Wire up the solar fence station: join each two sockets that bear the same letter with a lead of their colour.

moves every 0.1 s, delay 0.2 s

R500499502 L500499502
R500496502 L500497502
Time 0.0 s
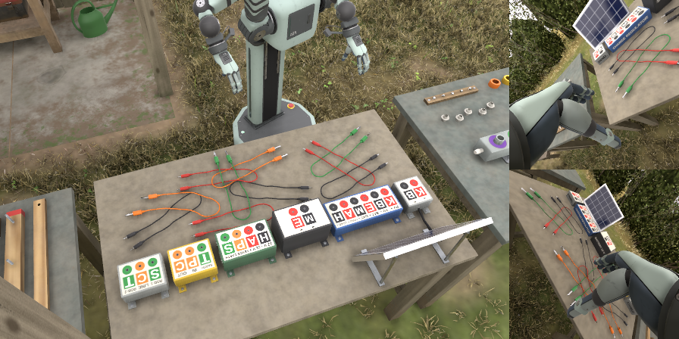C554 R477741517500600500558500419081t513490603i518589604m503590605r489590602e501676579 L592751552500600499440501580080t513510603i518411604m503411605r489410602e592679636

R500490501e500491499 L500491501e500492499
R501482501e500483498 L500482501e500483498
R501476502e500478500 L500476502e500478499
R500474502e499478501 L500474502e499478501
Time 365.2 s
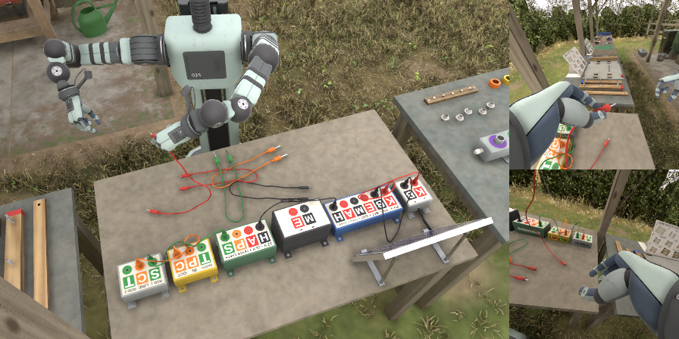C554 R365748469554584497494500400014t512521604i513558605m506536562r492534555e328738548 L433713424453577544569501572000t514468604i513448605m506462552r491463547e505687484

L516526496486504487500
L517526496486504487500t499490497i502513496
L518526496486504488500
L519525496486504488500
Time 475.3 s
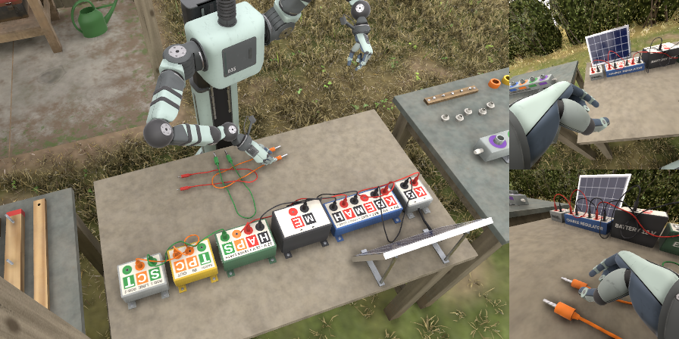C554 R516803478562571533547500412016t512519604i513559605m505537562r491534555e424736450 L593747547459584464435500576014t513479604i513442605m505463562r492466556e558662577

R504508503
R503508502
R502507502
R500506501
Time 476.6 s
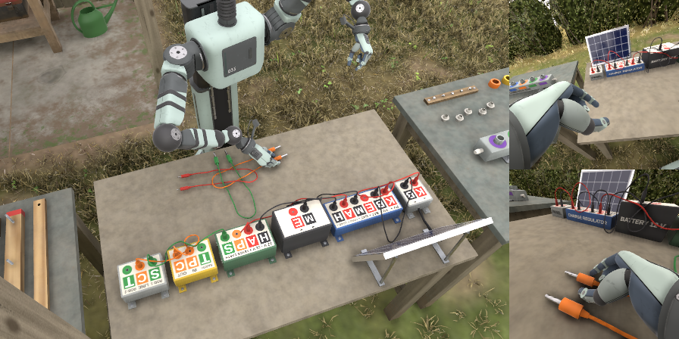C554 R519809480562571533547500412017t513519604i513561605m505537562r491534555e429741451 L593747547459584464435500576014t513479604i513442605m505463562r492466556e558662577

Rt501516496i502485496m500500497
R499501501t500512497i501488497m500500498
Rt500503500i500497500
R499499501t499494501i499505501m500500501r500500501
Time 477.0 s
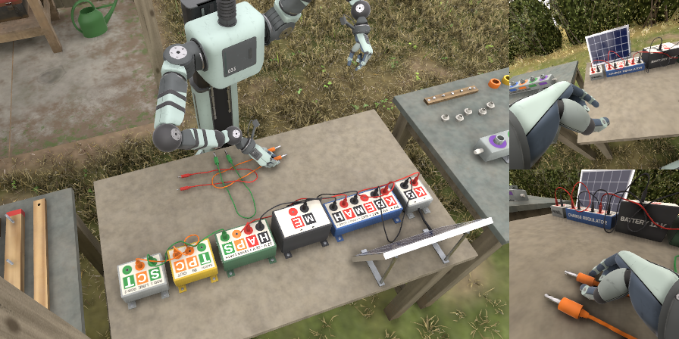C554 R519809480562571533547500412004t514528603i514552603m505537560r491534554e429741451 L593747547459584464435500576014t513479604i513442605m505463562r492466556e558662577

Rt499488502i499510502m500500503r500500502
Rt499488501i499511501
Rt499489501i499510501
Rt499492500i499508500
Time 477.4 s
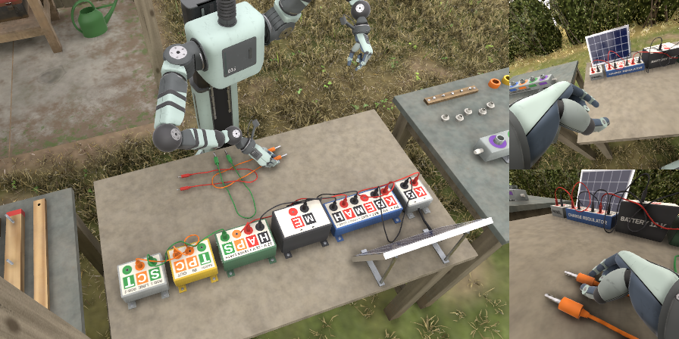C554 R519809480562571533547500412014t514521604i513557605m505537561r491534555e429741451 L593747547459584464435500576014t513479604i513442605m505463562r492466556e558662577

Rt499495500
hold
Rt499502500i499502500
Rt500510499i500493500m500500499r500500499
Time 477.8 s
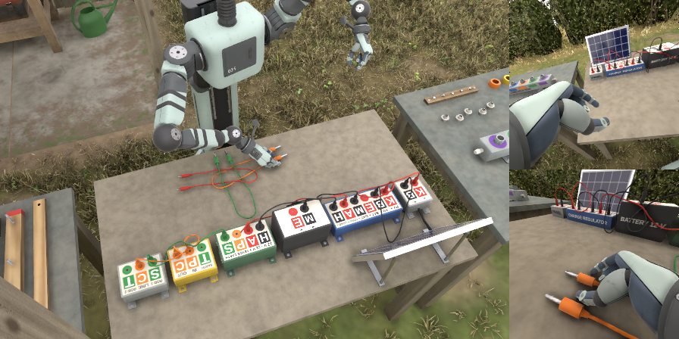C554 R519809480562571533547500412026t513512604i513565605m505537562r491534555e429741451 L593747547459584464435500576014t513479604i513442605m505463562r492466556e558662577

Rt501517497i501486498m500500497r500500497
Rt501519497i502483497
Rt499495501i499504501m500500501r500500501
Rt499488502i499511502m500500502
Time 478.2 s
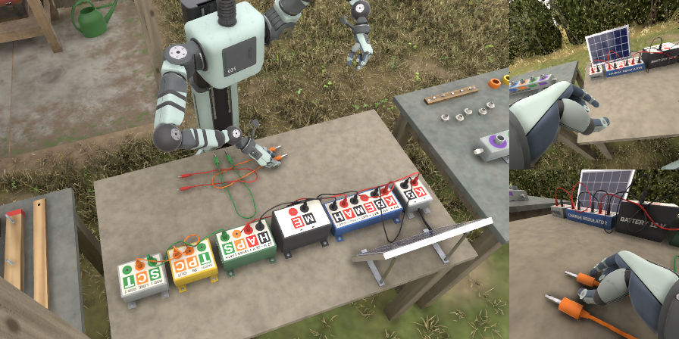C554 R519809480562571533547500412010t513524603i513556604m505537561r491534553e429741451 L593747547459584464435500576014t513479604i513442605m505463562r492466556e558662577

Rt499486502i499512502
Rt499490501i499509501
Rt499493500
Ri499505500
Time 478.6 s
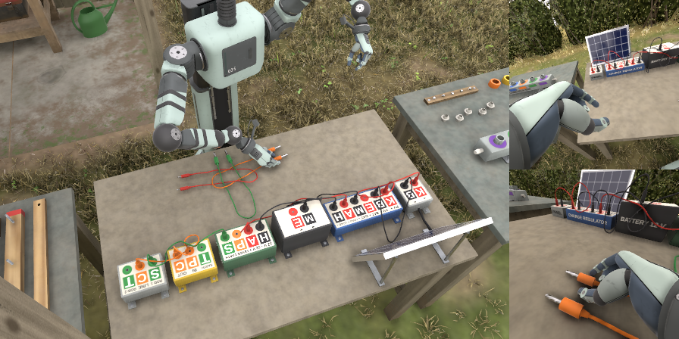C554 R519809480562571533547500412021t513516605i513562606m505537562r491534555e429741451 L593747548459584464435500576014t513479604i513442605m505463562r492466556e558662577

Rt499503500i499499500
R499501499499501499500t500506500i499494500
R498502498498501499500
Rt500505500i500493500
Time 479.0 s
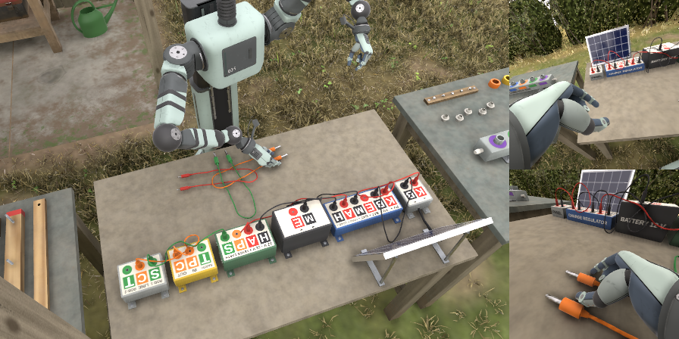C554 R519809480563571533547499412025t513512605i513564606m505537562r491534555e428741451 L593747547459584464435500576014t513479604i513442605m505463562r492466556e558662577

Rt499505500i500492499
Rt499505500i500492499
R499502500t499505500i500492500
R499502500t498505500i500494500
